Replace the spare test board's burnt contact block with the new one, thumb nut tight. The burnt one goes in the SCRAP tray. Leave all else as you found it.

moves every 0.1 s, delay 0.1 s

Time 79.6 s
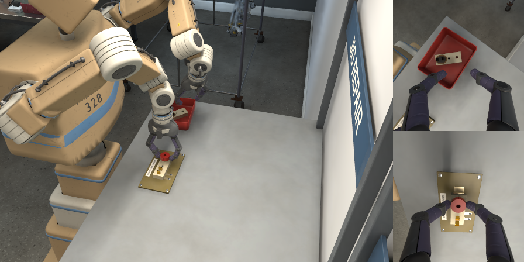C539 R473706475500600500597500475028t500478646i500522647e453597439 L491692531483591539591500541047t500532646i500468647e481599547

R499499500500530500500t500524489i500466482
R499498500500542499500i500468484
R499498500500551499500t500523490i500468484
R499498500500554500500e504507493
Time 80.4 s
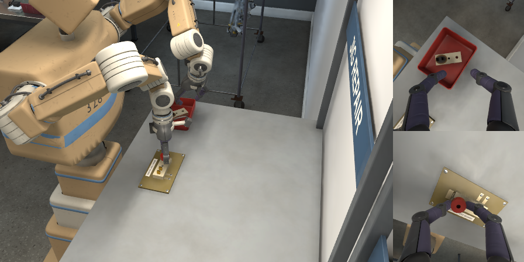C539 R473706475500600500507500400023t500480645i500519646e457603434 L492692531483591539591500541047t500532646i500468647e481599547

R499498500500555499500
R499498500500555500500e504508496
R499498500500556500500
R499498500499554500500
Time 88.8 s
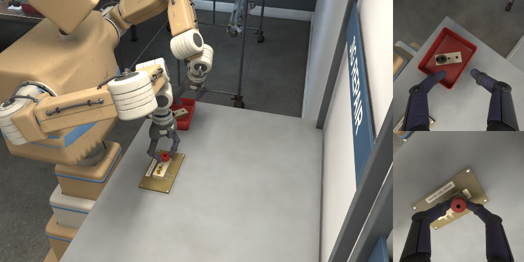C539 R473707475500600500581500558025t500479646i500520646e462616427 L491692531483591539591500541047t500532646i500468647e481599547

hold
hold
R498499500500485500500t500498500
R498499500500469500500i500501500
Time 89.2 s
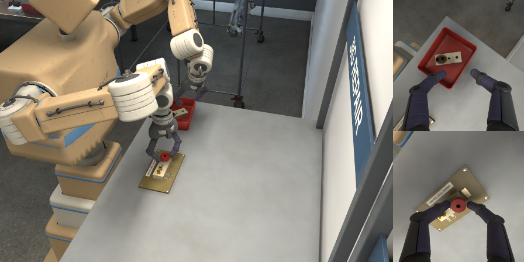C539 R473707475500600500585500553031t500476646i500524646e462616427 L492692531483591539591500541047t500532646i500468647e481599547

R499499501500457500500t500498500e498492503
R499499500500450500500i500501500
R499498500500445500500
R499499500500444500500e497491504
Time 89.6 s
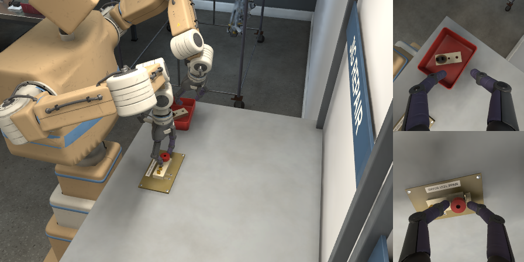C539 R473707475500600500540500592034t500474646i500525646e461613429 L492692531483591539591500541047t500532646i500468647e481599547

R499499500501444500500
R499499500501445500500
R499498500500444500500e496490505
R499498500500445500500
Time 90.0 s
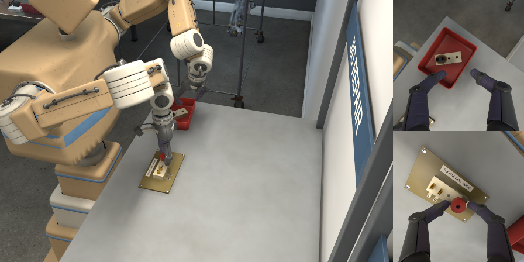C539 R473707475500600500459500591035t500474646i500525646e460610430 L492692531483591539591500541047t500532646i500468647e481599547

R499499500500445500500
R499499500500445500500e496491506
R499499500501444500500
R499499500501444500500
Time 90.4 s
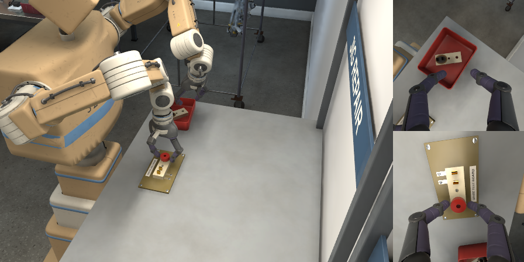C539 R473707475500600500405500531035t500474646i500525646e458605433 L492692531483591539591500541047t500532646i500468647e481599547

R499499500500445500500e495491508
R499498500500445499500
R498498500500445500500
R499499500500445500500
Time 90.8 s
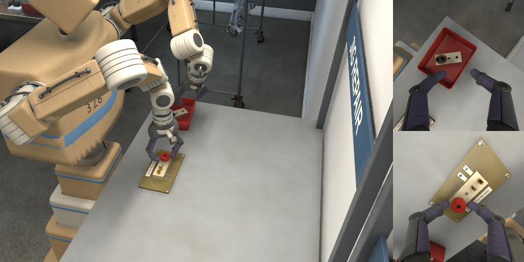C539 R473707475500600500413500451035t500474646i500525646e456601436 L492692531483591539591500541047t500532646i500468647e481599547

R499499500501445500500e499498502
R499499500501444500500
R499499500500445500500e501502499
R499499500500444500500
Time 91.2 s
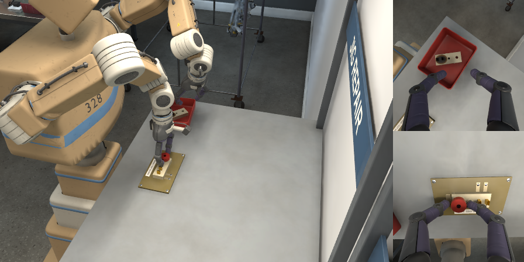C539 R473707475500600500477500403035t500474646i500525646e454599437 L492692531483591539591500541047t500532646i500468647e481599547

R499498500500445500500e502502498
R499498500500445500500
R499499500500444500500e501501500
R499499500500445500500t500504500i500496500
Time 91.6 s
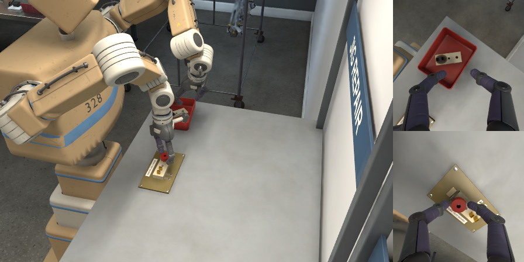C539 R473707475500600500556500417035t500474646i500525646e455599437 L492692531483591539591500541047t500532646i500468647e481599547

R499499500501455500500
R498499500500465500500t500504501i500496501
Rt500504501i500496501
R499499500500501500500t500505500i500501500
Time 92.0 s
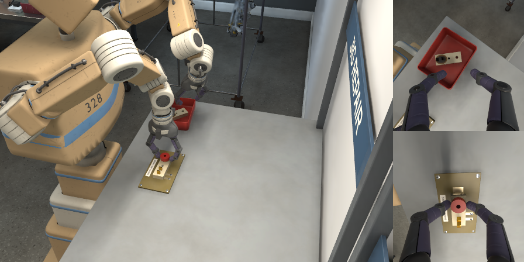C539 R473707475500600500596500472028t500477646i500522646e454598439 L492692531483591539591500541047t500532646i500468647e481599547

R499499500500518500500t500507498i500490497
R499499500500531500500t500520491i500470486
R500499500500542500500t500532482i500454472
R499499500500550500500t500535478i500451466
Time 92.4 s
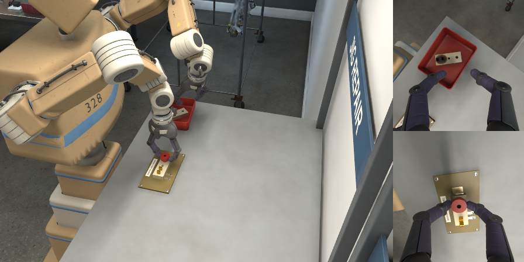C539 R473707475500600500588500452024t500480646i500521646e454599438 L492692531483591539591500541047t500532646i500468647e481599547

R499498500500555499500t500536479i500451467
R499498500500554499500
R499498500500555500500t500534480
R499498499500556500500
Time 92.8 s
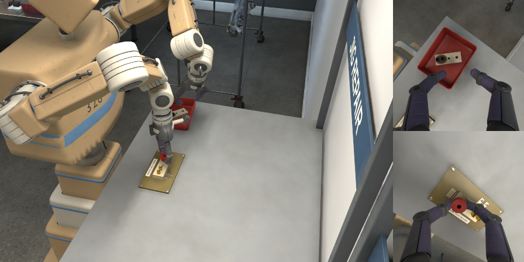C539 R473707476500600500529500404022t500482645i500520646e457603434 L492692531483591539591500541047t500532646i500468647e481599547

R499498499500555500500
R499498500500555500500
R498498500499554500500e503507497
R498498500499555500500
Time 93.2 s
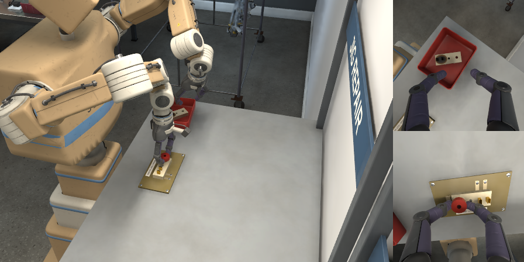C539 R473707475500600500458500409022t500482645i500520646e459608431 L492692531483591539591500541047t500532646i500468647e481599547

R498498500500555500500
R498498500500555500500
R498498500500556500500
R498498500500556500500e503509496 L498499500
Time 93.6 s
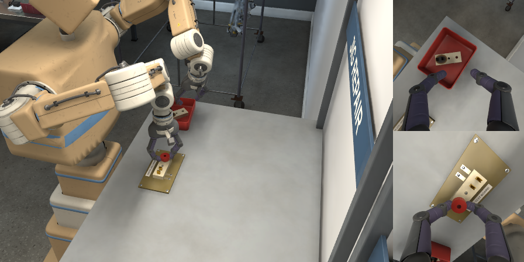C539 R473707475500600500402500479022t500482645i500520646e461612429 L492692531483591539591500541047t500532646i500468647e481599547

R498498501500554500500
R498498501500555500500
R498498501500554500500e500501500
R498498501500555500500
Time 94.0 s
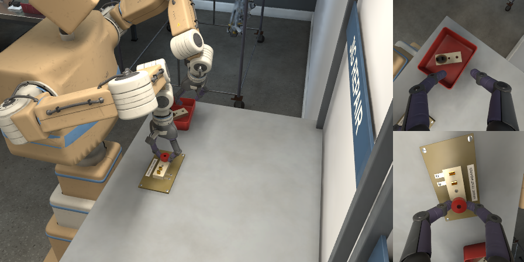C539 R473707475500600500419500558022t500482645i500520646e462616427 L491692531483591539591500541047t500532646i500468647e481599547

R498498501499555500500e501502500
R498498501500554500500e499497502
R498498501500555500500
R499498501500555500500e501503500
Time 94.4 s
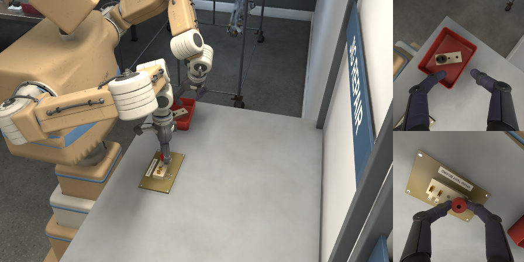C539 R473707475500600500487500599021t500482645i500520646e462615428 L491692531483591539591500541047t500532646i500468647e481599547

R499498501500554500500e500499501
R499498501500553500500
R499498501500545500500e501504499
R499498501500535500500
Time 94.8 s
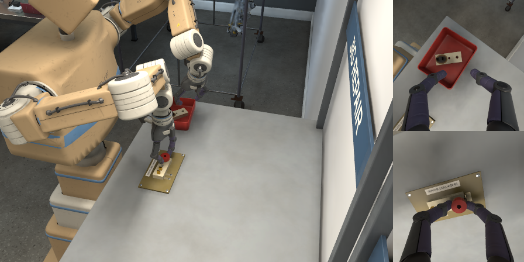C539 R473707475500600500563500578021t500482645i500520646e462616427 L491692531483591539591500541047t500532646i500468647e481599547

R499498501500520500500
hold
hold
Rt500527486i500460478
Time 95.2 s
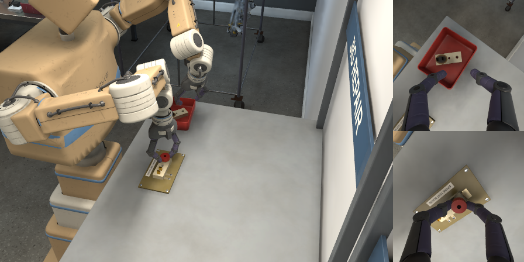C539 R473707475500600500584500555022t500482645i500520646e462617427 L491692531483591539591500541047t500532646i500468647e481599547

Rt500510497i500485495
Rt500499500i500501500
Rt500497500i500503500
Rt500496500i500505500
Rt500494500i500506500
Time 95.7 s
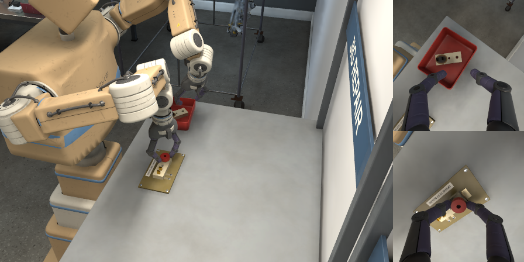C539 R473707475500600500584500554027t500478646i500522646e462617427 L491692531483591539591500541047t500532646i500468647e481599547

Rt500494500i500504500
Rt500497500
Rt500494500i500506500
R499498500t500489500i500511500
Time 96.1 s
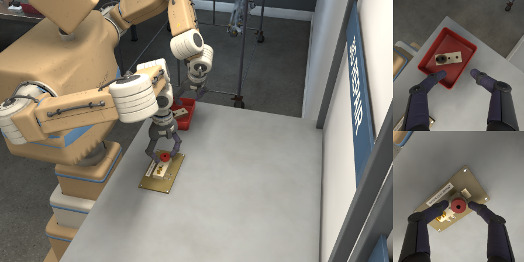C539 R473707475500600500584500554038t500472646i500527646e462617427 L491692531483591539591500541047t500532646i500468647e481599547

R499496500
R499490500
R499482500e494483501
R499473500e490473501
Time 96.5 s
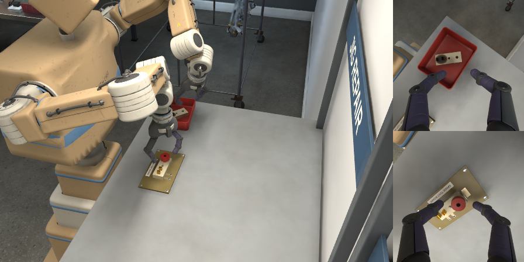C539 R473704475500600500584500554058t500462646i500537646e462616427 L491692531483591539591500541047t500532646i500468647e481599547

R499465500e488471500
R499460500
R499461500e486474500
R499470500e486476502
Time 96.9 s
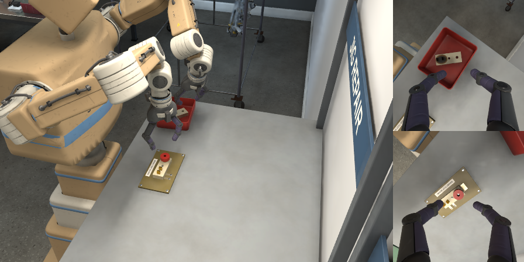C539 R473689475500600500584500554059t500461646i500537646e457604427 L491692531483591539591500541047t500532646i500468647e481599547

R499479500
R499489500
hold
hold
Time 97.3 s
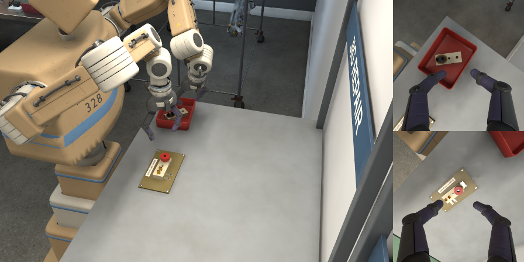C539 R473682475500600500584500554059t500461646i500537646e452596427 L491692531483591539591500541047t500532646i500468647e481599547

hold
hold
hold
hold
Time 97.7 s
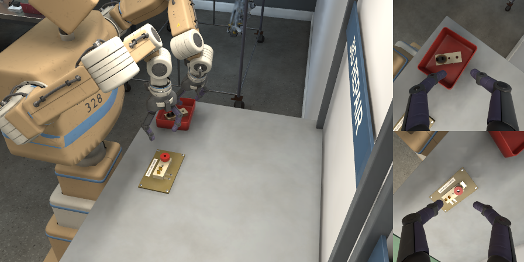C539 R473682475500600500584500554059t500461646i500537646e452596427 L491692531483591539591500541047t500532646i500468647e481599547

hold
hold
hold
hold
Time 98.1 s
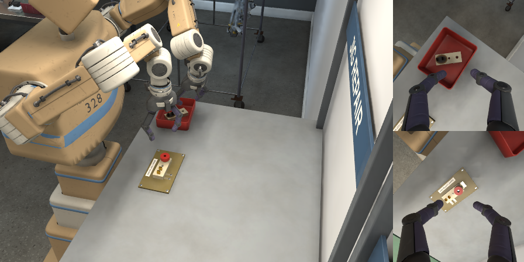C539 R473682475500600500584500554059t500461646i500537646e452596427 L491692531483591539591500541047t500532646i500468647e481599547

done
